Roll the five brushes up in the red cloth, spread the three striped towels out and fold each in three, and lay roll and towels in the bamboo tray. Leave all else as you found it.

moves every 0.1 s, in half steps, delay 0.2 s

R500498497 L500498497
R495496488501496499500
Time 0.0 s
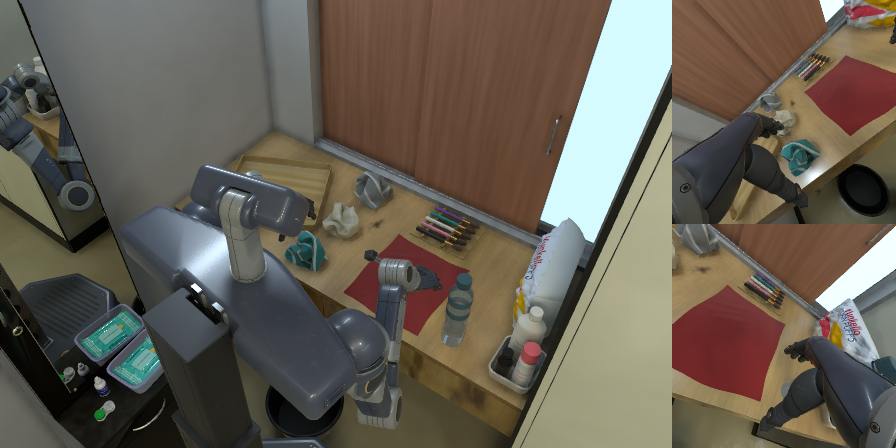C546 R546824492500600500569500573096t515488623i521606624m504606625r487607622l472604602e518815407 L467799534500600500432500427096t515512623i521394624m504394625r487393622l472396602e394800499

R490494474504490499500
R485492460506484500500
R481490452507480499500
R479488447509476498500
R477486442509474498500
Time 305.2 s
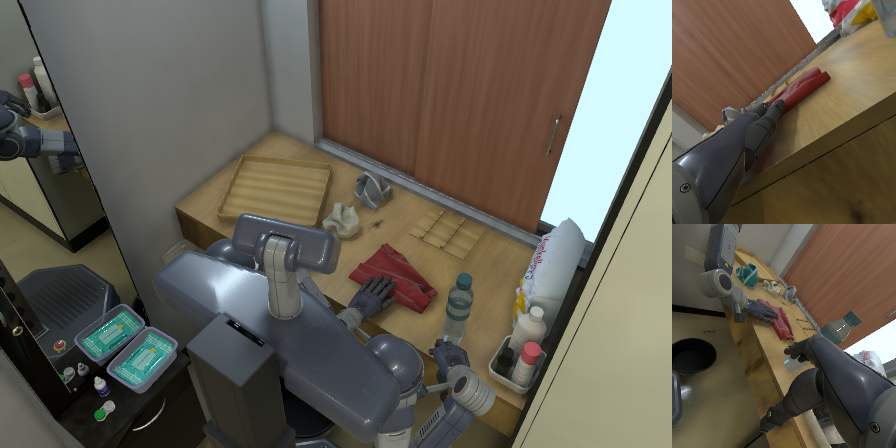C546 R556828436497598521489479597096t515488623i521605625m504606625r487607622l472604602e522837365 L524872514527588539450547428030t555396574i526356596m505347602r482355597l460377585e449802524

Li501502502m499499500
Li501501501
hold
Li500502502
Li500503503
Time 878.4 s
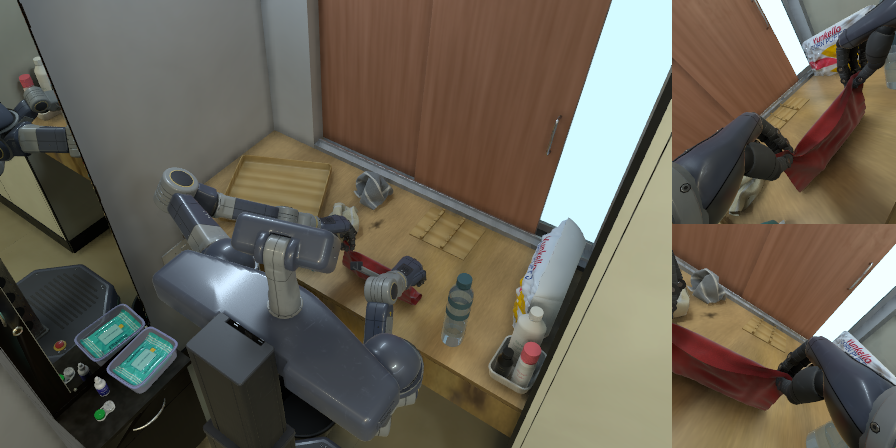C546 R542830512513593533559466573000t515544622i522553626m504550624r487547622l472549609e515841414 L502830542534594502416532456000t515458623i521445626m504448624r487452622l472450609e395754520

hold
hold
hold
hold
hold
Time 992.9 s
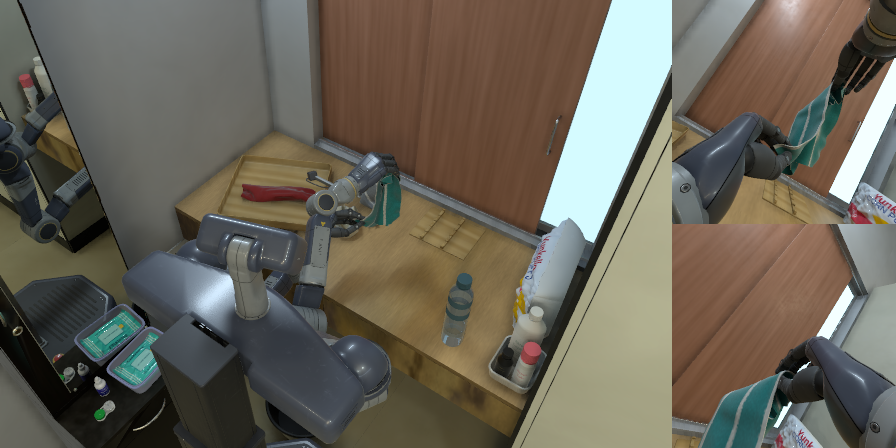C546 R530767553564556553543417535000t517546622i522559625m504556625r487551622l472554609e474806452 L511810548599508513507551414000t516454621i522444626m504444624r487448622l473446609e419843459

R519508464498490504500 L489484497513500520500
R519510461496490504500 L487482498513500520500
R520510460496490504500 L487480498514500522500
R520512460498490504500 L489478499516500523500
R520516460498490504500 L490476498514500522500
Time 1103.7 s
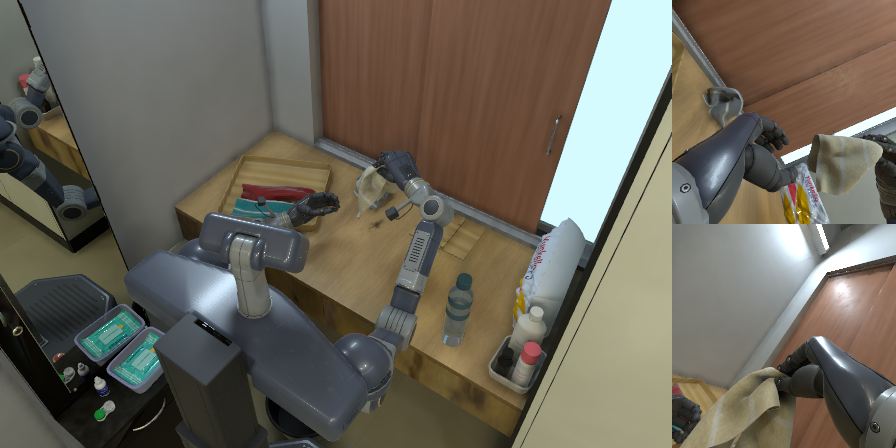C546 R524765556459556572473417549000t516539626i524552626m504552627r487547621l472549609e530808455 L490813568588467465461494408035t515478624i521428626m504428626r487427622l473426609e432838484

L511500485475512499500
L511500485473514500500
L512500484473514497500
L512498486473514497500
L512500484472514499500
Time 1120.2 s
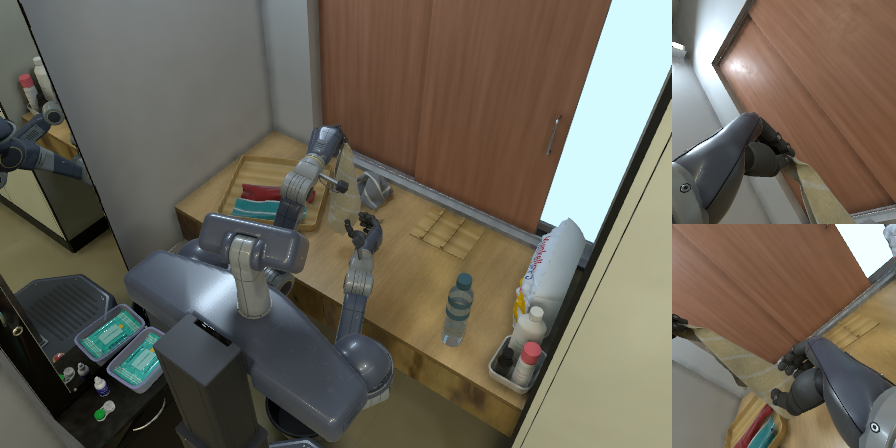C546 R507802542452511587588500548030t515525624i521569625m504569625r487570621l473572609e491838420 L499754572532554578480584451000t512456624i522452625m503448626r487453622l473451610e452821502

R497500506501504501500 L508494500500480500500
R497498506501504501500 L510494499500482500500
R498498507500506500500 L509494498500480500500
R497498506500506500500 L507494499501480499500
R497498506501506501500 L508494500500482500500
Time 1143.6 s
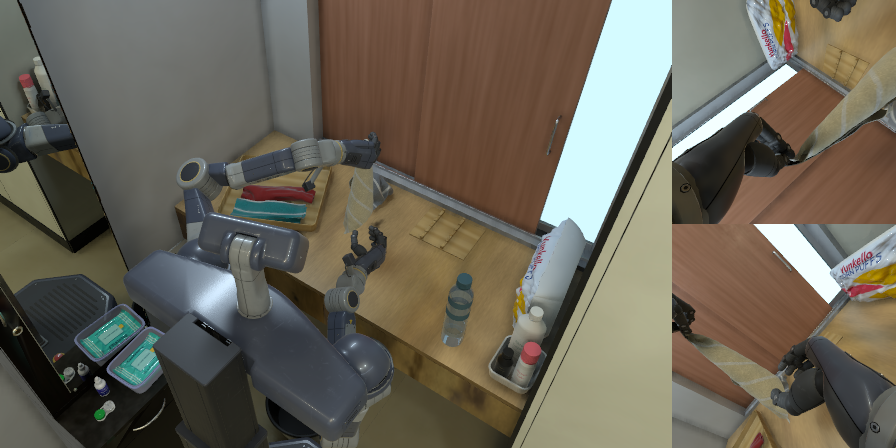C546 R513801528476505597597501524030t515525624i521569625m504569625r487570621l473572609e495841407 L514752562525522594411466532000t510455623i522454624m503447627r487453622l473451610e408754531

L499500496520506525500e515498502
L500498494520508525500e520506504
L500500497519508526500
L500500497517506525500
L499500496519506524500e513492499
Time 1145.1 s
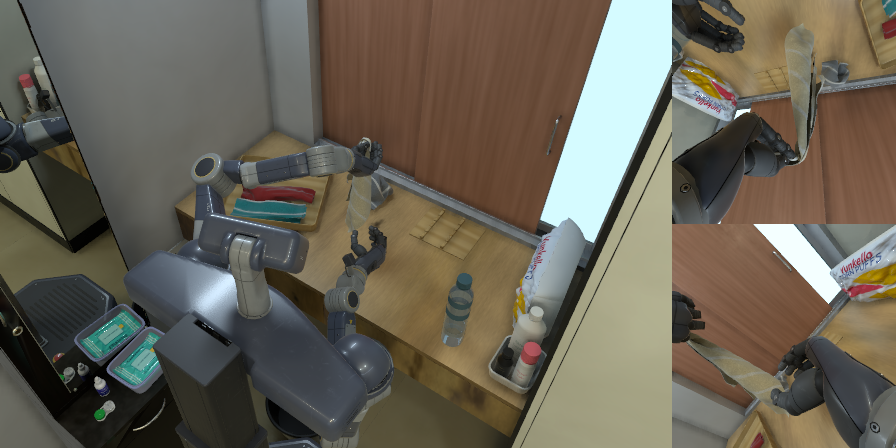C546 R513801528476505597597501524030t515525624i521569625m504569625r487570621l473572609e495841407 L514752562536496593458410513000t510455623i522454624m503446628r487453622l473451610e417751531

hold
hold
hold
hold
hold
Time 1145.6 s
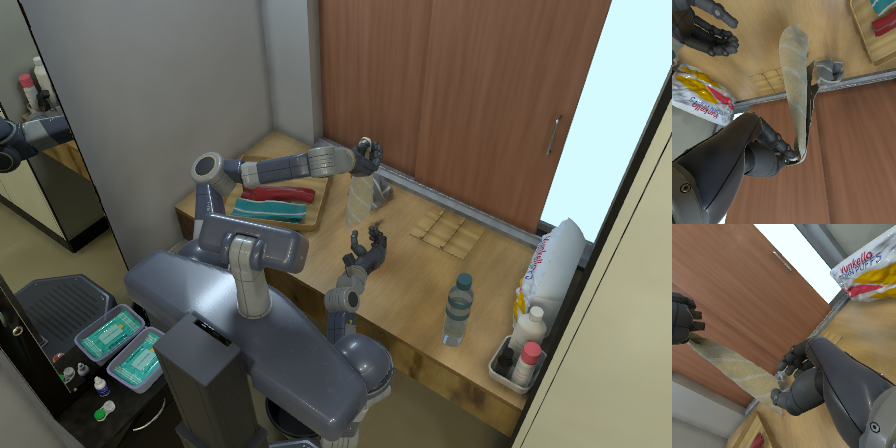C546 R513801528476505597597501524030t515525624i521569625m504569625r487570621l473572609e495841407 L514752562537495593460409511000t510455623i522454624m503446628r487453622l473451610e417751531

hold
hold
hold
hold
hold
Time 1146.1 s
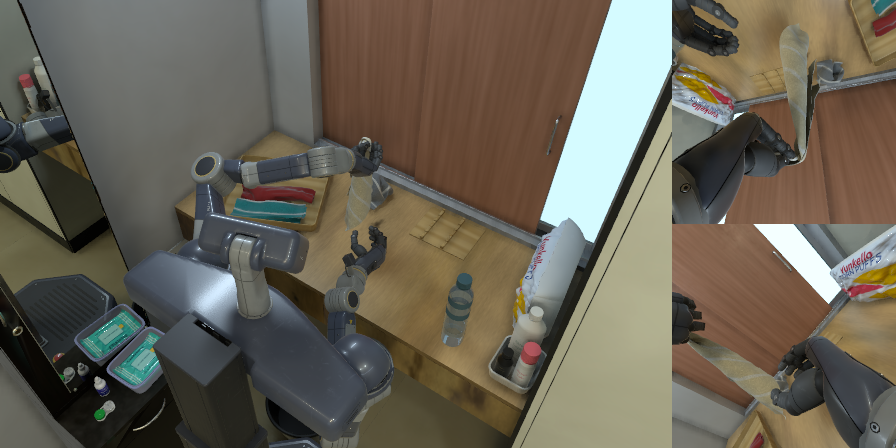C546 R513801528476505597597501524030t515525624i521569625m504569625r487570621l473572609e495841407 L514752562537495593460409511000t510455623i522454624m503446628r487453622l473451610e417751531

hold
hold
hold
hold
hold
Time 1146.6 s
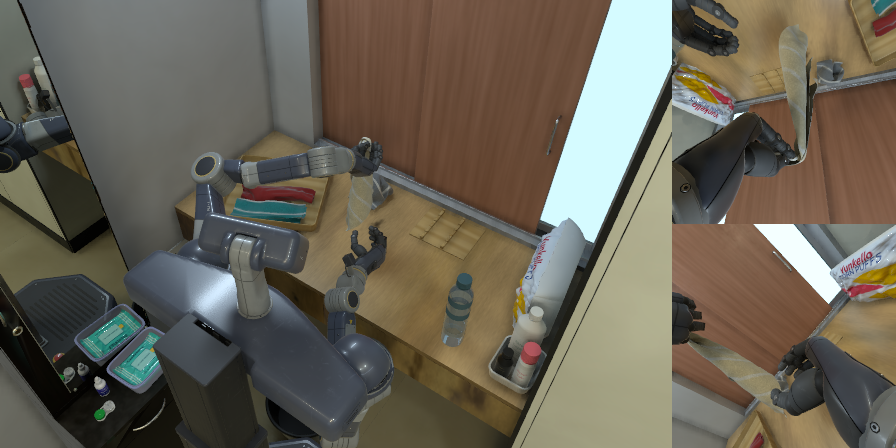C546 R513801528476505597597501524030t515525624i521569625m504569625r487570621l473572609e495841407 L514752562537495593460409511000t510455623i522454624m503446628r487453622l473451610e417751531

hold
hold
hold
hold
hold
hold
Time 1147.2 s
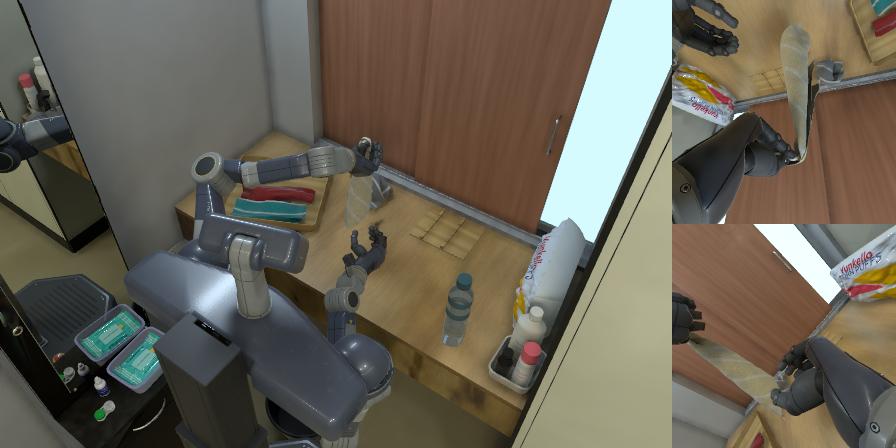C546 R513801528476505597597501524030t515525624i521569625m504569625r487570621l473572609e495841407 L514752562537495593460409511000t510455623i522454624m503446628r487453622l473451610e417751531

hold
hold
hold
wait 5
R500500497t500491500i500509500m500508500r500508500l500508500 L499496496496498496500
R499502499t500490500i500510500m500510500r500510500l500510500 L499494496491498490500
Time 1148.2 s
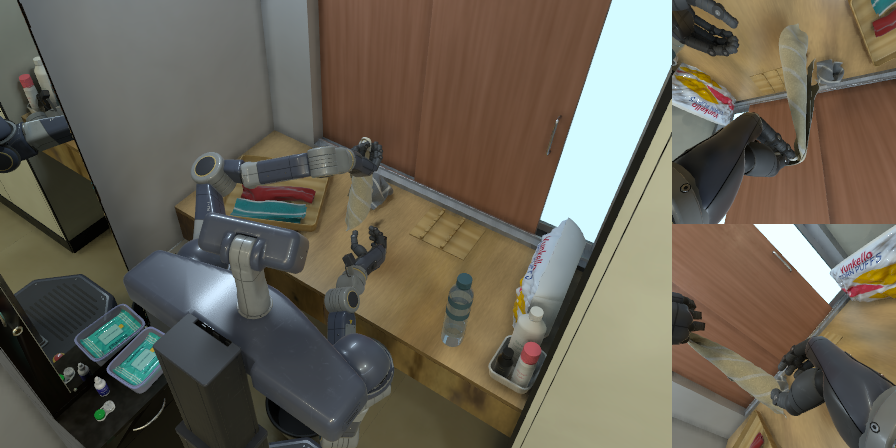C546 R513801528476505597597501524030t515525624i521569625m504569625r487570621l473572609e495841407 L514752562537495593460409511000t510455623i522454624m503446628r487453622l473451610e417751531

R499504499 L500494497488498487500
R500504497 L500494497489496485500
R500504497 L499494496489496485500
R500504497500502500500 L499492496488496484500
R499506499 L499492496485496484500
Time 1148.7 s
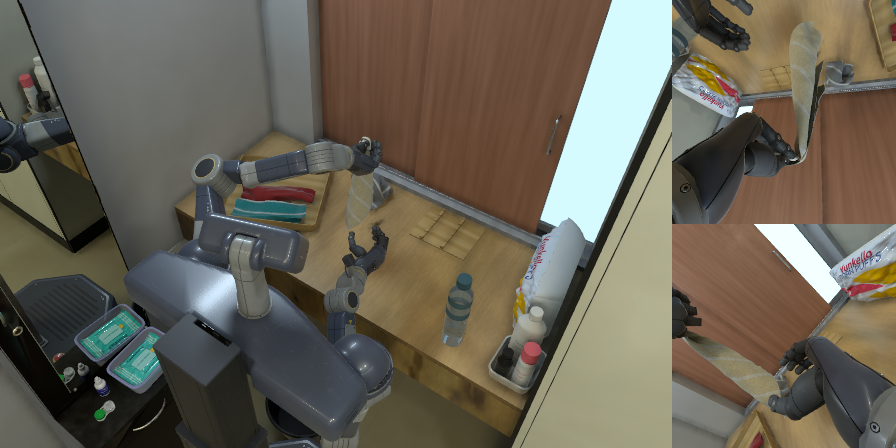C546 R513802528476505597597501524049t515515624i521579625m504579625r487580621l473581609e495841406 L514752562534500594450416518000t510455623i522454624m503446628r487453622l473451610e417754532

R499506499 L499492496484496482500
R500504497 L499492496484496479500
R500504497 L499492499484496479500
R499506499 L497490497484494479500
R497506497 L497490497483494478500
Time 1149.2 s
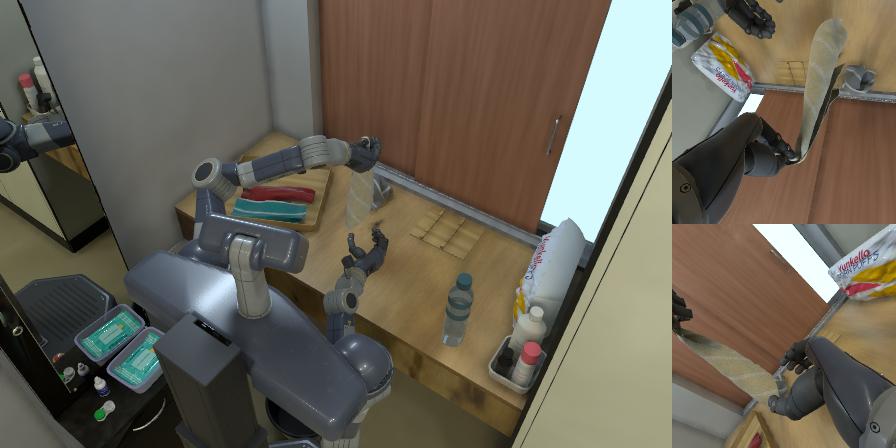C546 R513803529477505597597501523049t515515624i521579625m504579625r487580621l473581609e495842406 L514750562531508595437427527000t510455623i522454624m503446628r487453622l473451610e416757533

R499506496 L497490497481494476500
R499506499 L497490497481494476500
R499506499 L497490497481496476500
R499506499 L497490497481496476500
R500508497499502499500 L497490497479494476500
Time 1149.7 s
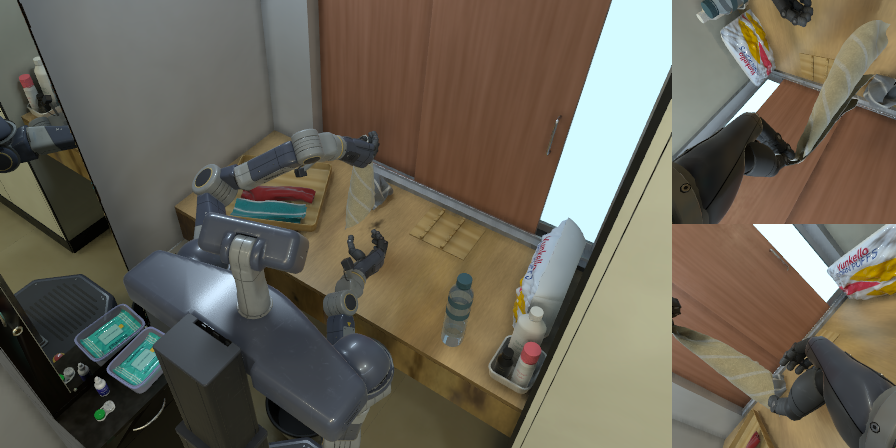C546 R513805529477505597597501523049t515515624i521579625m504579625r487580621l473581609e496842405 L513748562529518594421448534000t510455623i522454624m503447628r487453622l473451610e416762533

R500508497 L499490496479494476500
R499506499 L500490497480494475500e499516499
R499506499 L499490499479494473500
R499508499 L496490498479494473500
R499508499 L496490496479494473500
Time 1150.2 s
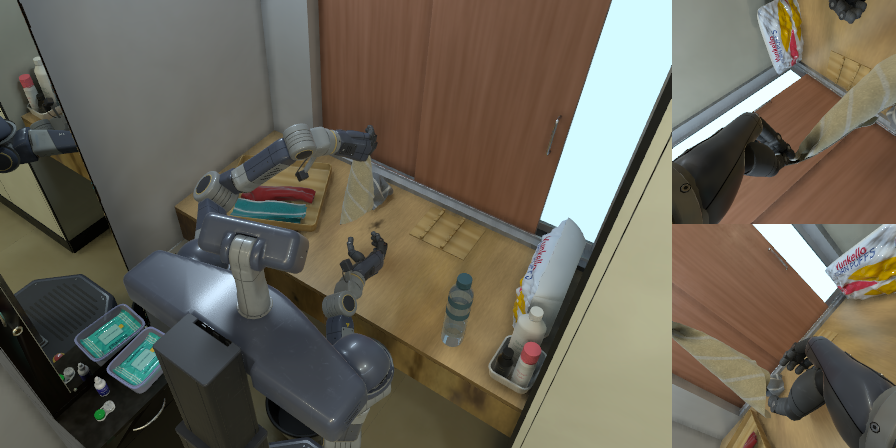C546 R512808529478506597598500522049t515515624i521579625m504579625r487580621l473581609e496842404 L512746562530531590410478537000t510455623i522454624m503447628r487453622l473451610e415769533

R500508497 L497490497479494473500
R499508496499500501500 L497490497479494473500
R497508497 L497488497479492473500
R499506499 L496488498479492473500
R500506497 L497490497479494473500
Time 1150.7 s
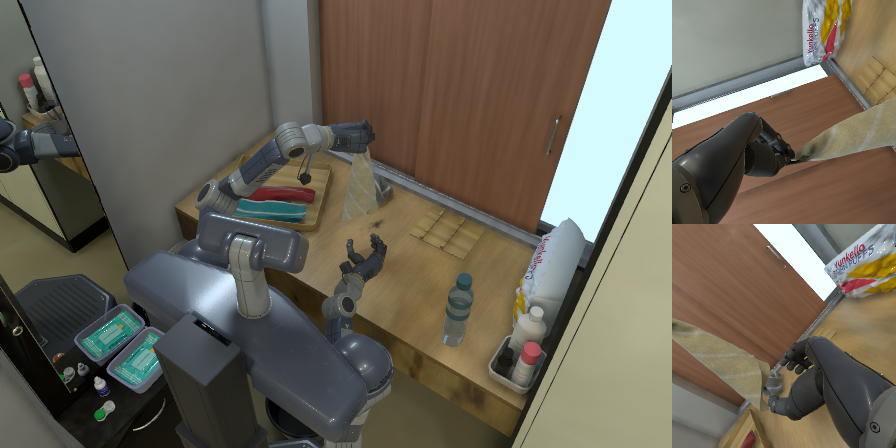C546 R512810529478507597598501522049t515515624i521579625m504579625r487580621l473581609e497842403 L511744562534542584406510533000t510454623i522454624m503447628r487453622l473451610e416777533

R500508497500502500500 L497490497479494473500
R499508499 L497490497479494473500
R499506499 L496490498479494473500e502522496
R500506497 L496492498480494475500
R500508497499500499500 L494492500480494475500
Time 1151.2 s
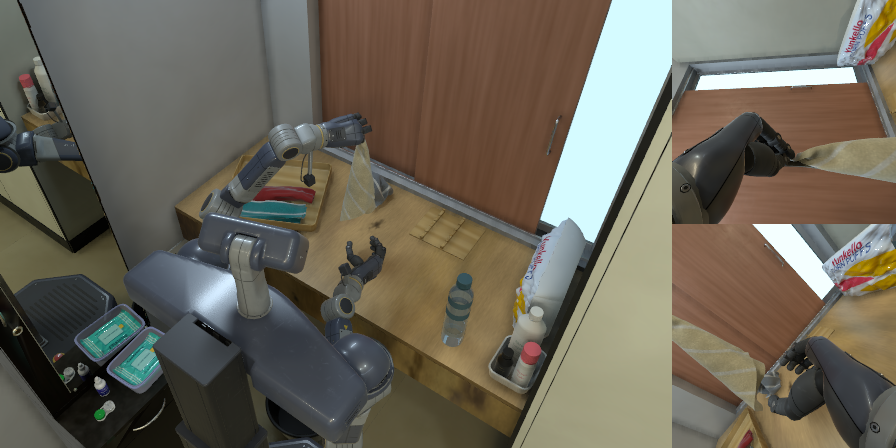C546 R512813529479507598598501521049t515515624i521579625m504579625r487580621l473581609e497842403 L511742562541550577411539522000t510454623i522454624m503447628r487453622l473451610e417784532

R499508499 L496490498480494475500
R499506499 L497492497479494476500
R499506499 L497492497480494478500
R500506497 L497492497481494476500
R500506497500502500500 L497492497483494478500
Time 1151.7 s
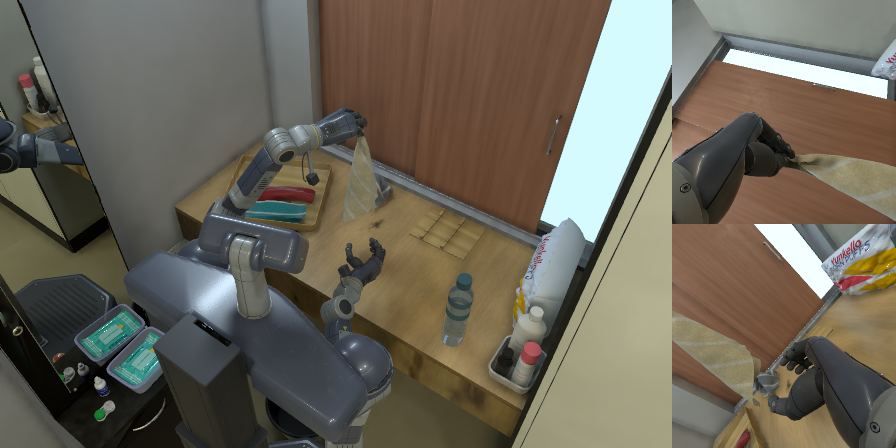C546 R511815529479508597598501521049t515515624i521579625m504579625r487580621l473581609e497842403 L510741562549554569422562506000t510454623i522454624m503447628r487453622l473451610e419791530

R499506499 L497492497483494478500
R499506499 L496492498483496478500
R499506499 L497494497484496479500
R500506497 L497494497484494482500
R500504497 L497492497484494482500
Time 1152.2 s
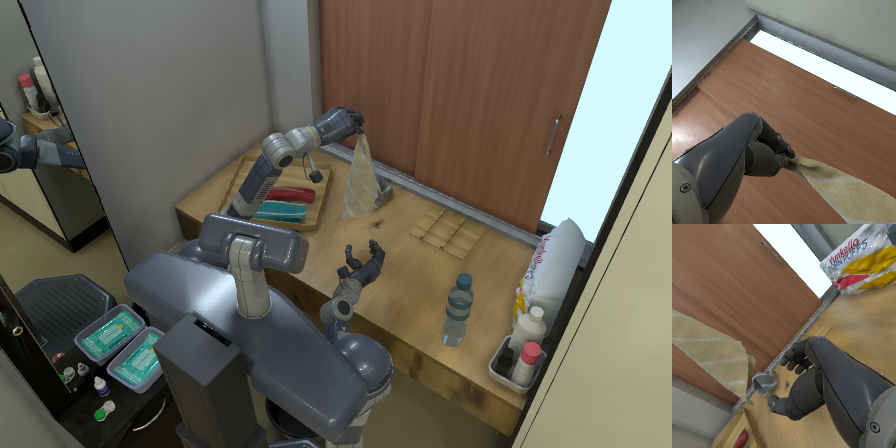C546 R511817530480508598598501520049t515515624i521579625m504579625r487580621l473581609e497842402 L509739563557554562437577491000t510454623i522454624m503447628r487453622l473451610e423797528

R500504497 L497494497485496481500
R499504499 L497494497487496482500e506514492
R497504497 L497494497487496485500
R499504496 L497494497488496487500
R500504497 L497496497491496487500
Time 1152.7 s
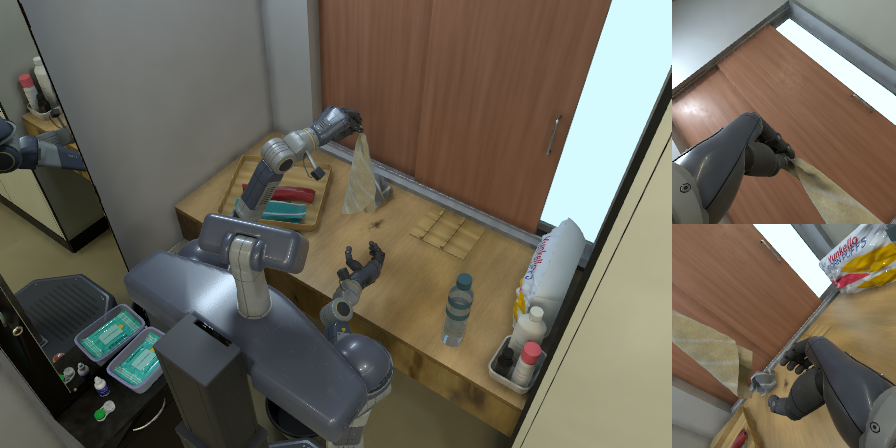C546 R511818530480508598598501520049t515515624i521579625m504579625r487580621l473581609e498842402 L508737562564552556452584476000t510454623i522454624m503447628r487453622l473451610e425801526

L500496497492498488500
R500500497 L500498497493498493500
hold
L499498496500500500500
hold
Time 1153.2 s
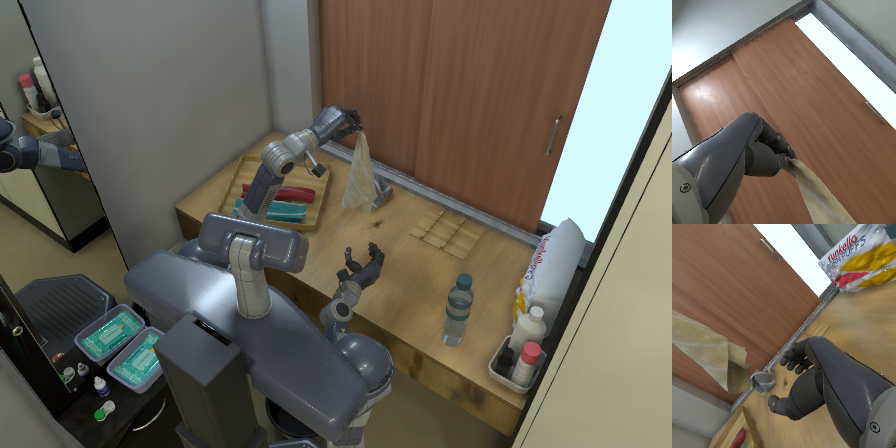C546 R511820530480508598598501520049t515515624i521579625m504579625r487580621l473581609e498842401 L508737563567551554461586468000t510454623i522454624m503447628r487453622l473451610e428803524

hold
hold
hold
hold
hold
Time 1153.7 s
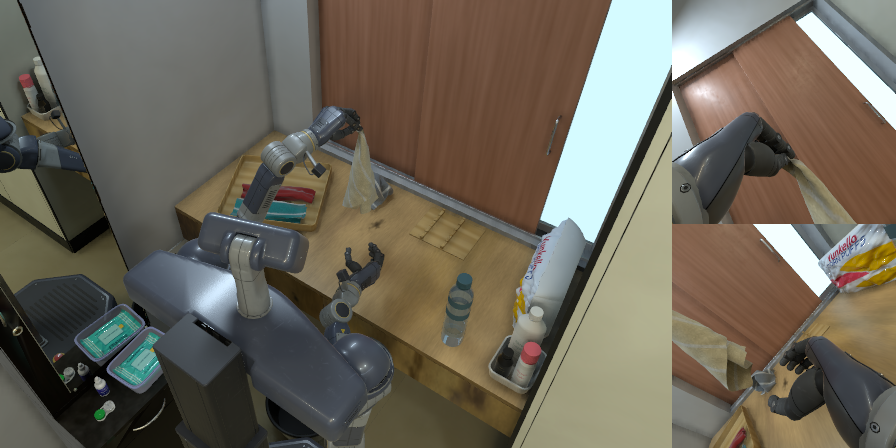C546 R511820530480508598598501520049t515515624i521579625m504579625r487580621l473581609e498842401 L508737562567551554461586468000t510454623i522454624m503447628r487453622l473451610e427803524

hold
hold
hold
hold
hold
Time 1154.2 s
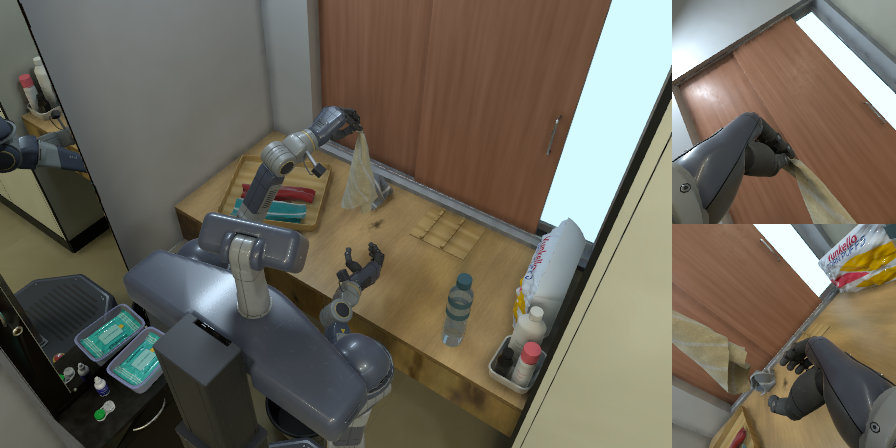C546 R511819530480508598598501520049t515515624i521579625m504579625r487580621l473581609e498842401 L508737562567551554460586468000t510454623i522454624m503447628r487453622l473451610e427803524

hold
hold
hold
hold
hold
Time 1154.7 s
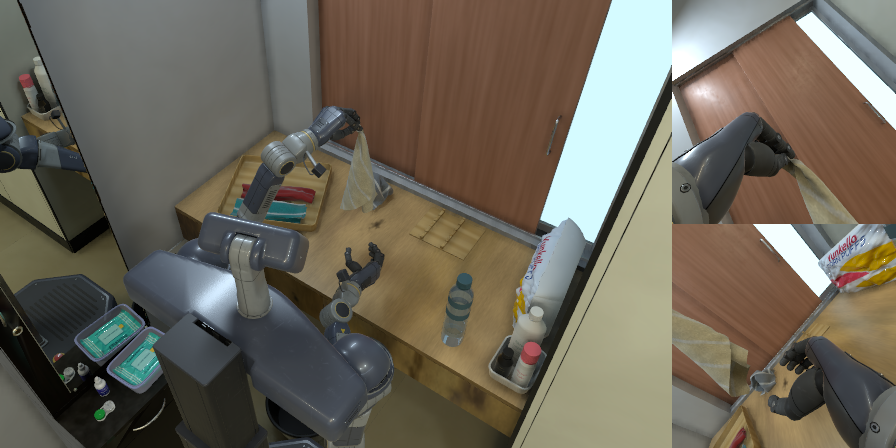C546 R511819530480508598598501520049t515515624i521579625m504579625r487580621l473581609e498842401 L508737562567551554460586468000t510454623i522454624m503447628r487453622l473451610e427803524

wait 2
R501500501500498506500t500504500i500495500m500495500r500495500l500496500 L502498496
R501502504501496513500 L502496493
R503502503501494516500t500503500i500499500m501500500l500496500 L502496490
R503502503502492517500t501511499i500496500m500499500 L503496489
R504502504503492519500t500503500i500498500m500499500 L503496489
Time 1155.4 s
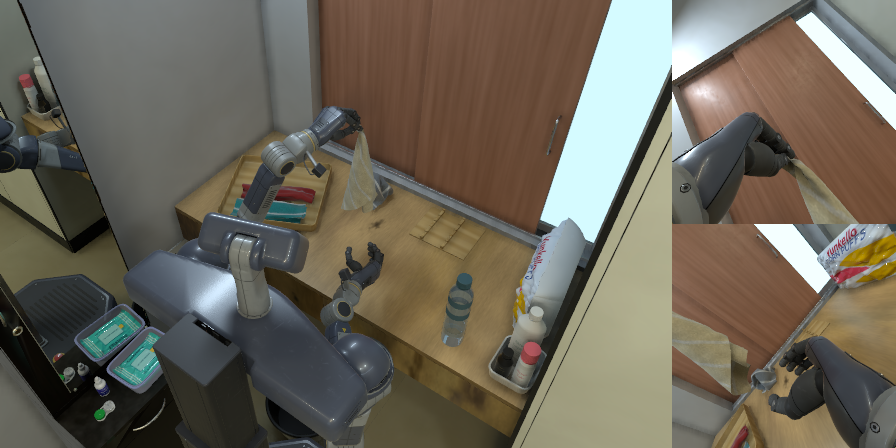C546 R511820531478507597597505522043t515517624i521575625m504576625r487576621l473579609e498842402 L508737562567551554460586468000t510454623i522454624m503447628r487453622l473451610e428803524

R503504506502492520500t501510498i500493499m500495499 L502496490
R503504506502490523500t499495501i500501500m500499500 L501496489
R503504506503490524500 L502494487
R501504507502490526500 L503494489
R502504509502488526500 L503496489
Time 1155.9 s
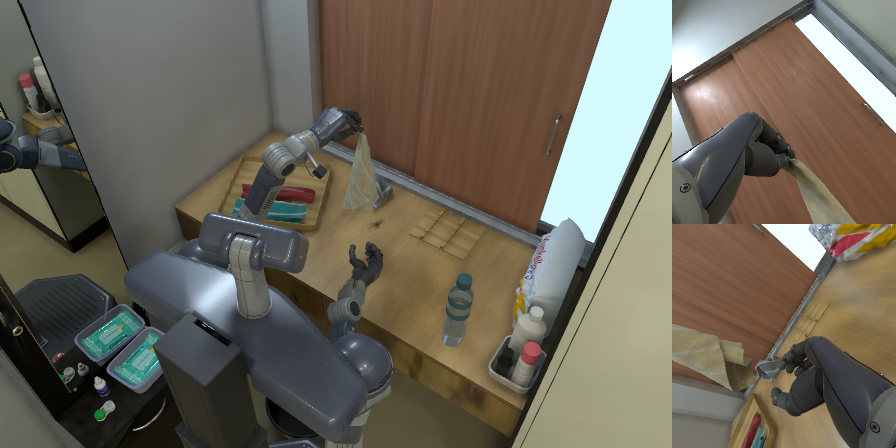C546 R511821533468499595592525531034t516524624i521572625m504573625r487575621l472577609e498842403 L509736560567551554460586468000t510454623i522454624m503447628r487453622l473451610e429802525

R502506509503488527500 L502496487
R502506509504488529500 L502496487
R502506509504488529500 L504494486
R502506509504488529500 L504494486
R502506509503488530500 L502496487
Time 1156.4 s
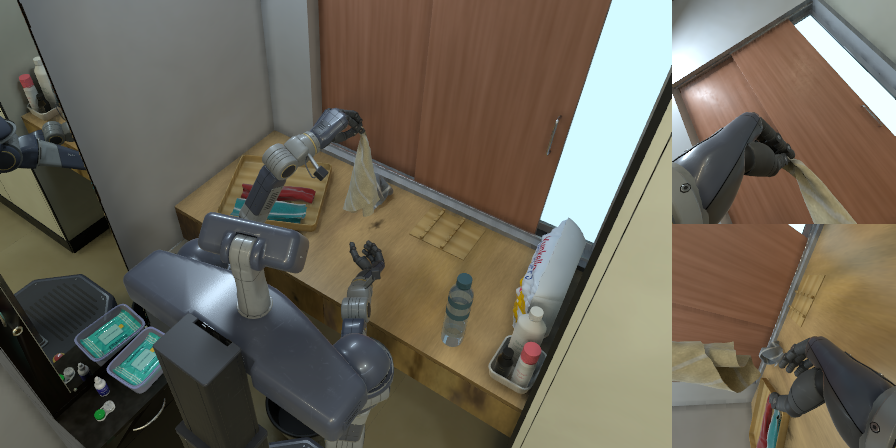C546 R512822536460486591578546541040t515519624i521574625m504574625r487575621l472577609e499842406 L509735558567551554461586468000t510454623i522454624m503447628r487453622l473451610e430801525

R502506509503486530500 L502496487
R501506510503486530500 L501494486
R501504510503488530500 L502494485
R501504510503486530500 L504496486
R501506510504486531500 L504496486
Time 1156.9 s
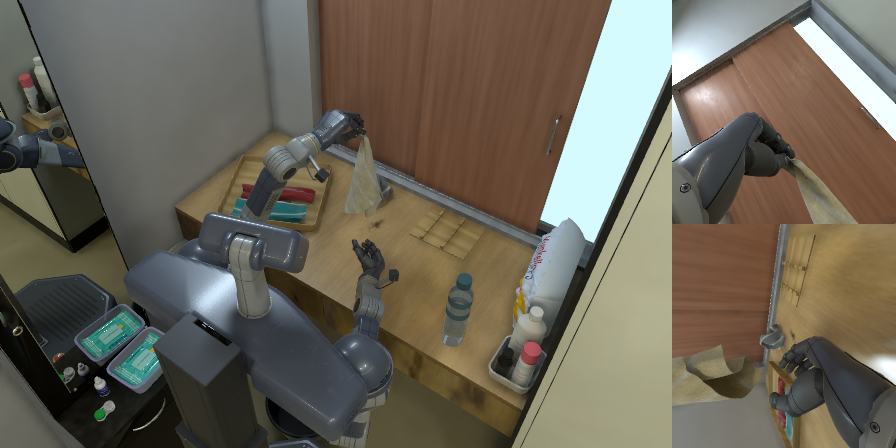C546 R512823539456472585557564551040t515519624i521574625m504574625r487575621l472577609e502842409 L510734555567551554460586468000t510454623i522454624m503447628r487453622l473451610e431801525

R501506510503488530500 L502494487
R501504510503488530500 L502494487
R500504508504488529500 L502496487
R500506508504488529500e498496521 L502496487
R500504508503488527500 L502494487
